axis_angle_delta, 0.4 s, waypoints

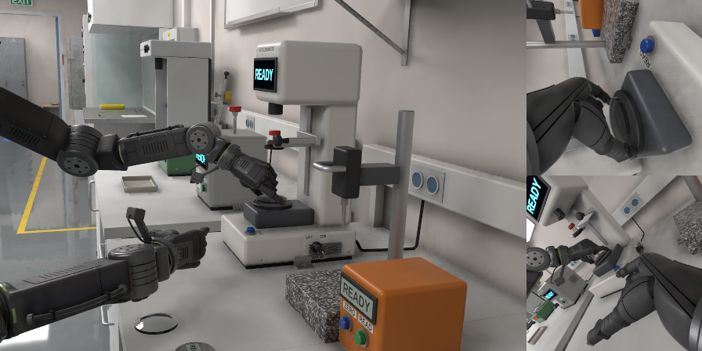R 498 -96 115, 3 100 -7, 100 -3 0, 60, tips 13 -11 103, 13 86 105, 5 37 62, -8 34 55, -18 34 49. L 729 70 126, 68 20 -71, -30 95 -1, 46, tips 11 1 104, 12 -78 105, 5 -37 56, -8 -34 50, -18 -34 46. Camera 325 -1039 408, 32 93 -19, 95 -32 3

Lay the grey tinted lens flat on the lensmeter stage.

right position: 0.0 0.0 0.0; gripper: 6.0; thumb: 0.0 0.0 0.0; index: 0.0 0.3 -0.1; middle: 0.0 0.0 0.0; ring: 0.0 0.0 0.0; little: 0.0 0.0 0.0
left position: 0.0 0.0 -0.1; gripper: 5.1; thumb: 0.1 0.4 0.0; index: 0.1 -0.4 0.0; middle: 0.0 0.0 0.0; ring: 0.0 0.0 0.1; little: 0.0 0.1 0.1
